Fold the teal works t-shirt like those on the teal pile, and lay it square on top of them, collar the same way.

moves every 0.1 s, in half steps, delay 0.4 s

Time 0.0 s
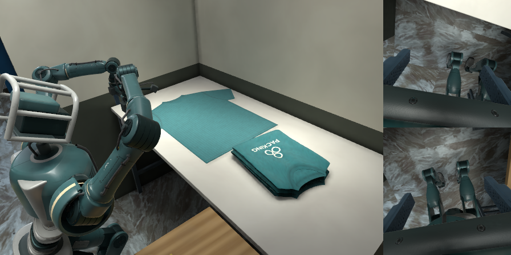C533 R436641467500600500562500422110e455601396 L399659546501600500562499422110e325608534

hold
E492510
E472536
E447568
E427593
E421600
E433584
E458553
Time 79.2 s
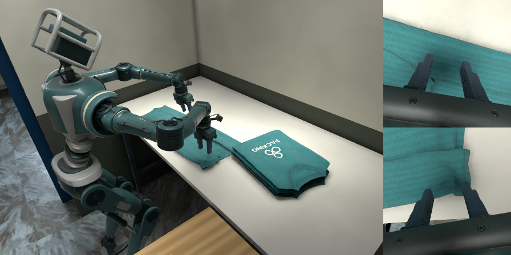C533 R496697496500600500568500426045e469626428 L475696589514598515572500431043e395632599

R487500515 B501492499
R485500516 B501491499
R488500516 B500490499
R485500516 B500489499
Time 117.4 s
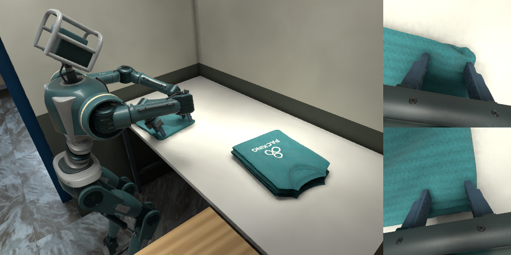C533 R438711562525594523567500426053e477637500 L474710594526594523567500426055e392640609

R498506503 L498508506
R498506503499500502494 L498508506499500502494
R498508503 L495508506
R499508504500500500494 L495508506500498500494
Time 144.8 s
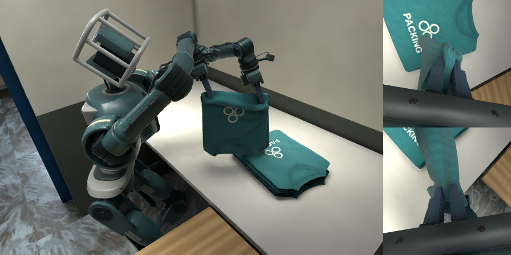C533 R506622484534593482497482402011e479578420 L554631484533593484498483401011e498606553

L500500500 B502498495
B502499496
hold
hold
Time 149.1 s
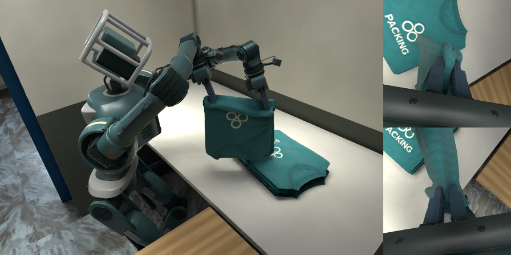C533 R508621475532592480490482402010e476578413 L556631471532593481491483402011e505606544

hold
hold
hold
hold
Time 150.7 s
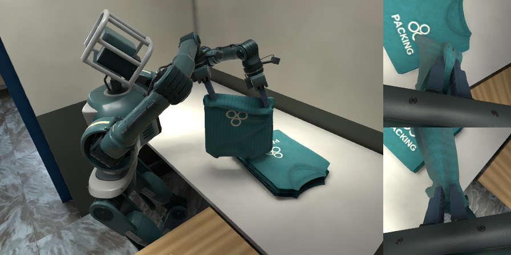C533 R508622478533593481494482402010e478578415 L556631476532593482494483402011e503606547

hold
hold
hold
hold
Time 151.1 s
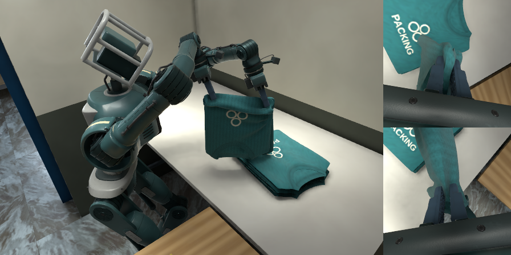C533 R508622478533593481494482402010e478578415 L556631476532593482494483402011e503606547

hold
hold
hold
hold
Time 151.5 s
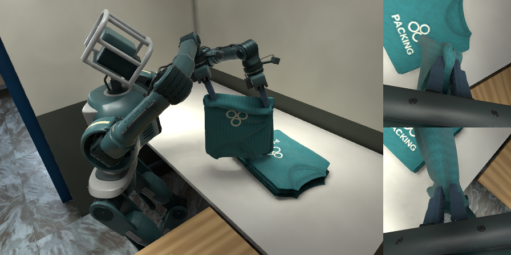C533 R508622478533592481494482402010e478578415 L556631476532593482494483402011e503606547

hold
hold
hold
hold
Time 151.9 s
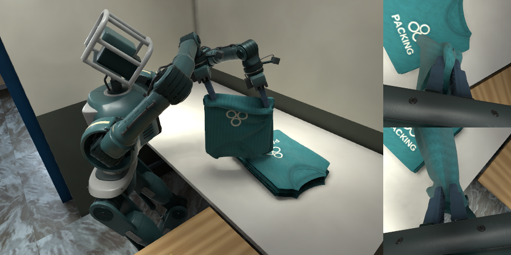C533 R508622478533592481494482402010e478578415 L556631476532593482494483402011e503606547

hold
hold
hold
hold
B500499500
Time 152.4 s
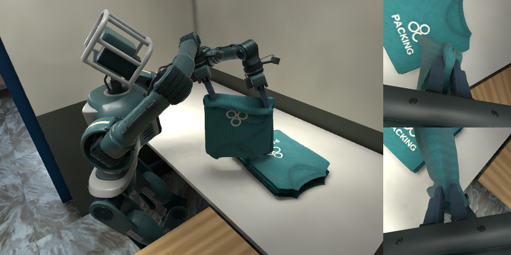C533 R508622478533593481494482402010e478578415 L556631476532593482494483402011e503606547

B501494500
B504486500
B506478500
B507473500
B507471500
B506472500
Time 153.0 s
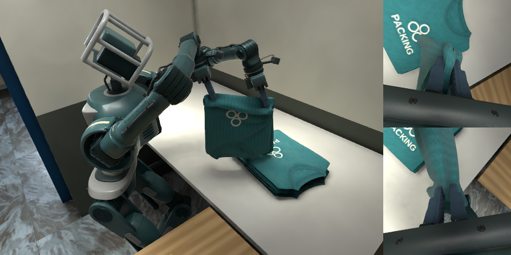C533 R508622478533592481494482402010e478578414 L556631476532593482494483402011e503606546

B505477500
B504485500
B502494499
B500499490
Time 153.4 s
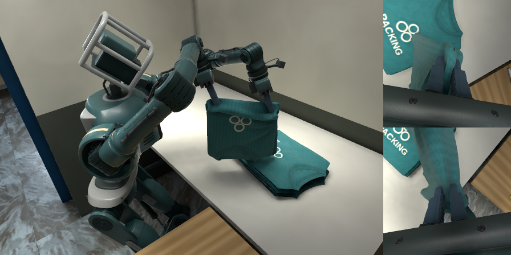C533 R510622467533593481494482402010e480578403 L558631464532593482494483402011e505606535

B499501474
B500501459
B500500454
B500499462
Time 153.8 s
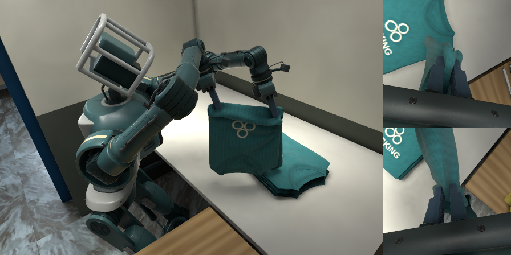C533 R512622459533593481494483402010e481578396 L560631457532593483494484402011e506606527

B500500479
hold
hold
hold
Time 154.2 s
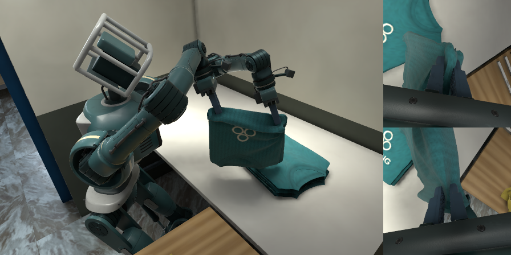C533 R511622451531592478485482403010e474578390 L559631445531593480485483402011e512606518

hold
hold
hold
hold
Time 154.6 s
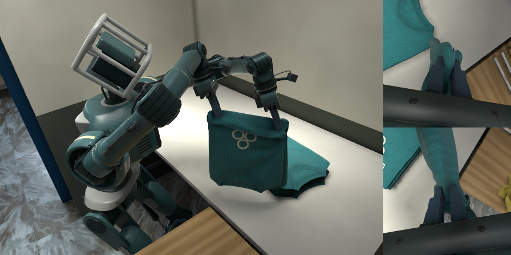C533 R511622446530592477480482404010e472578388 L558631437530593478480483403011e514606515

hold
hold
hold
hold
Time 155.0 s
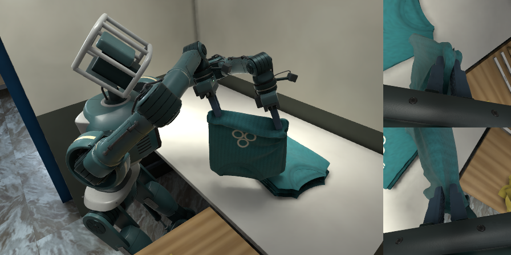C533 R511622446530592477480482404010e472578388 L558631437530593478480483403011e514606515

hold
hold
hold
hold
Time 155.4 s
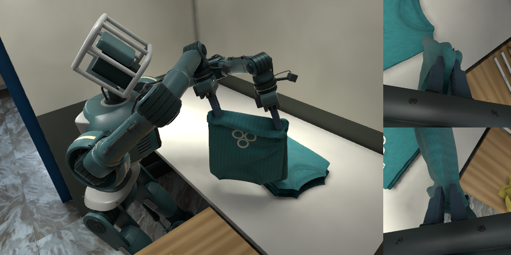C533 R511622446530592477480482404010e472578388 L558631437530593478480483403011e514606515

hold
hold
hold
hold
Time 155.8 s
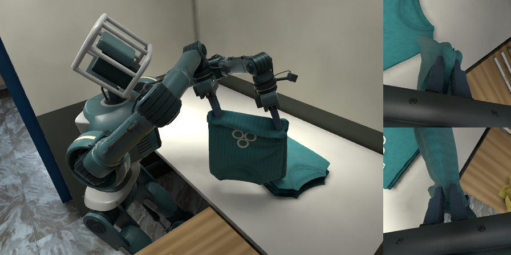C533 R511622446530592477480482404010e472578388 L558631437530593478480483403011e514606515

hold
hold
hold
hold
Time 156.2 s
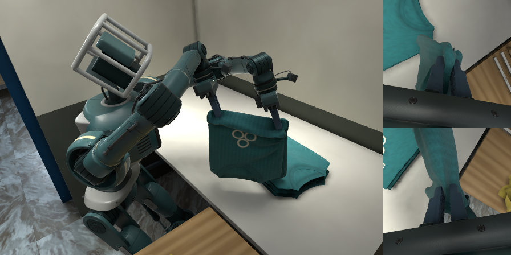C533 R511622446530593477480482404010e472578388 L558631437530593478480483403011e514606515

hold
hold
hold
hold
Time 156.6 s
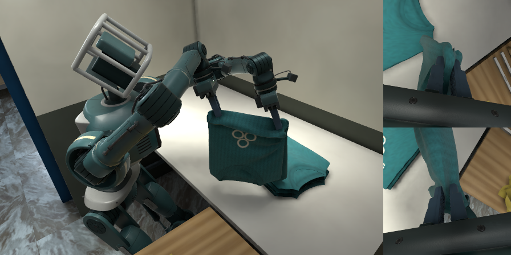C533 R511622446530593477480482404010e472578388 L558631437530593478480483403011e514606515

hold
hold
hold
hold
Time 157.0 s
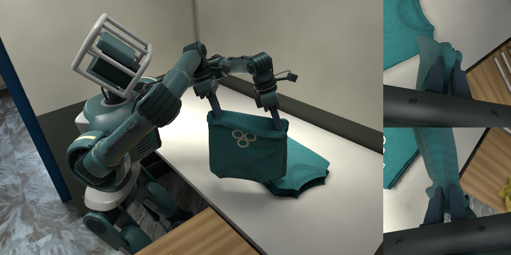C533 R511622446530593477480482404010e472578388 L558631437530593478480483403011e514606515

hold
hold
hold
hold
